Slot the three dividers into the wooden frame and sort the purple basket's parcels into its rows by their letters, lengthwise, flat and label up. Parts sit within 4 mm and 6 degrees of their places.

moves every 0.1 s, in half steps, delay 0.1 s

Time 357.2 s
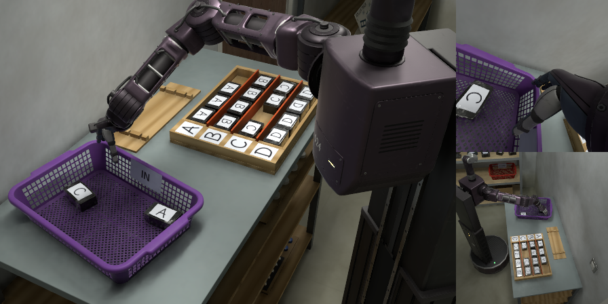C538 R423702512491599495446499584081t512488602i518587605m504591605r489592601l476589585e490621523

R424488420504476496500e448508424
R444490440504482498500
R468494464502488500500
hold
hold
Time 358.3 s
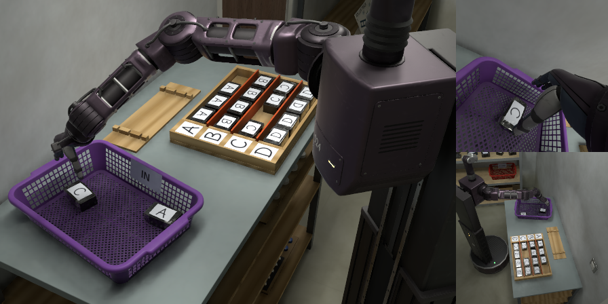C538 R407700495494600497431498573081t512488602i518587605m504591605r489592601l476589585e479623507

R504498500
hold
hold
R502496498
R502486498e498486498
R502468498e498470498
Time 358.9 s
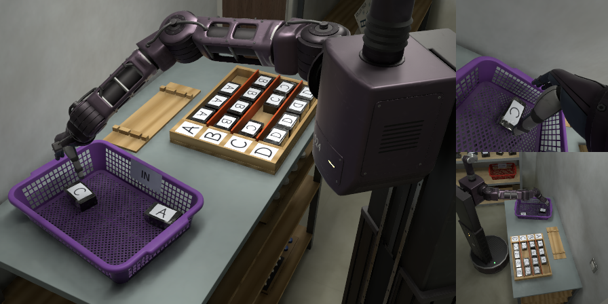C538 R407700495494600497432498573081t512488602i518587605m504591605r489592601l476589585e479623507

R502452498e498454498
R502448498e500452500
R504456498e500458500
R502474498
hold
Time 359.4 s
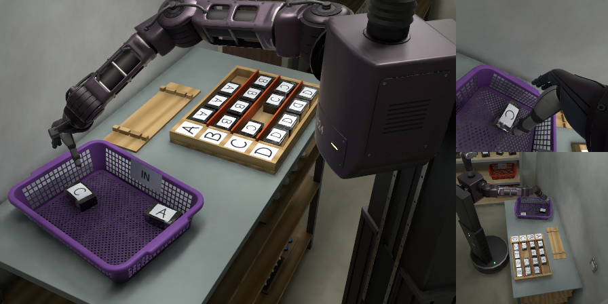C538 R407690495494600497432498573081t512488602i518587605m504591605r489592601l476589585e479613507

hold
hold
hold
R504522498i500505498m500502499r500501500l500501499
R504552498t500497498i500508496m500504498r500504498l500503498
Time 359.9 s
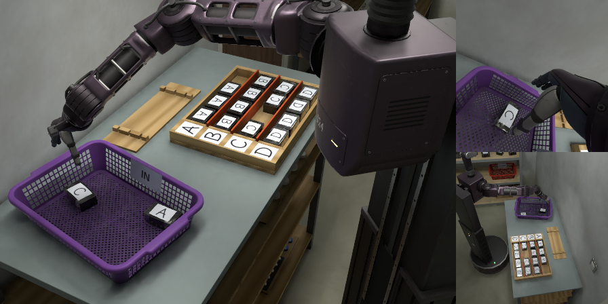C538 R407690495494600497432498573081t512488602i518587605m504591605r489592601l476589585e479612507

R506590499
R504608496502500500500l500505497
R504602496l500502498
R504578496e497558451
R504542498500500500500
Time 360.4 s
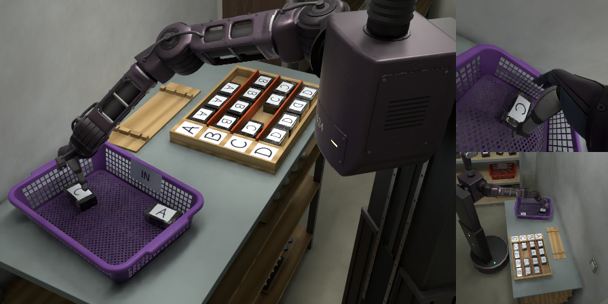C538 R407710495495600498432498573081t512485601i518591603m504595603r489595599l477591583e478625499

hold
Rl499502499
hold
hold
R502498498l500501499
R502502498
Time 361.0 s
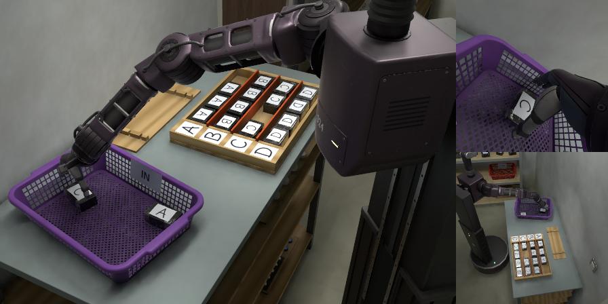C538 R407714495495600497432498573081t512485600i518592603m504595603r489595599l476592583e478629495

R502518500l500501499
R500534502
R500544502l499502499
R502540500
R502526498
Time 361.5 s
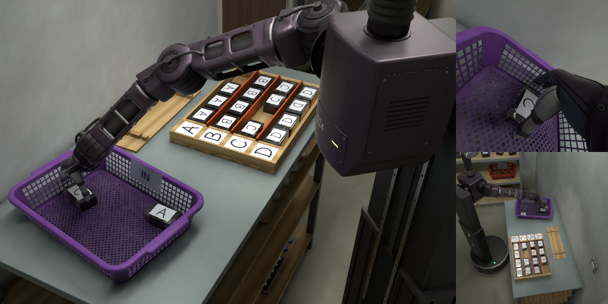C538 R407720495495600497432499573081t512485600i518592603m504595603r489595599l477591584e478635490

Rl500501499
hold
R504498500l500501499
hold
Rl500502499
